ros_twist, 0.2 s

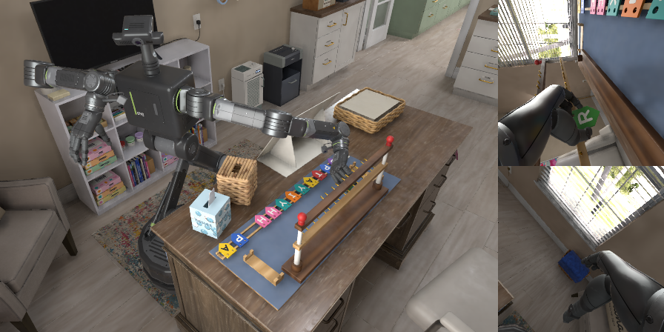R 428 76 1149, 0 0 -100, 100 0 0, 96, tips 15 -12 123, 21 106 124, 4 106 125, -13 107 122, -28 104 102. L -32 843 918, 28 74 -61, -94 33 -3, 26, tips 15 -19 124, 15 -74 125, 6 -45 63, -10 -43 56, -22 -42 51. Base. Camera 1067 950 1838, -70 -35 -62, -43 90 -1

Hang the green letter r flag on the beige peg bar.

right_twist: {linear: {x: 0.000, y: 0.000, z: 0.000}, angular: {x: 0.00, y: 0.00, z: 0.00}}
right_gripper: {position: 0.096}
right_thumb: {thumb_x: 0.000, thumb_y: 0.000, thumb_z: 0.000}
right_index: {index_x: 0.000, index_y: 0.000, index_z: 0.000}
right_middle: {middle_x: 0.000, middle_y: 0.000, middle_z: 0.000}
right_ring: {ring_x: 0.000, ring_y: 0.000, ring_z: 0.000}
right_little: {little_x: 0.000, little_y: 0.000, little_z: 0.000}
left_twist: {linear: {x: -0.003, y: -0.008, z: 0.003}, angular: {x: -0.17, y: 0.06, z: 0.00}}
left_gripper: {position: 0.011}
left_thumb: {thumb_x: 0.000, thumb_y: 0.000, thumb_z: 0.000}
left_index: {index_x: 0.000, index_y: 0.000, index_z: 0.000}
left_middle: {middle_x: 0.000, middle_y: 0.000, middle_z: 0.000}
left_ring: {ring_x: 0.000, ring_y: 0.000, ring_z: 0.000}
left_little: {little_x: 0.000, little_y: 0.000, little_z: 0.000}
cmd_vel: {linear: {x: 0.000, y: 0.000}, angular: {z: 0.00}}
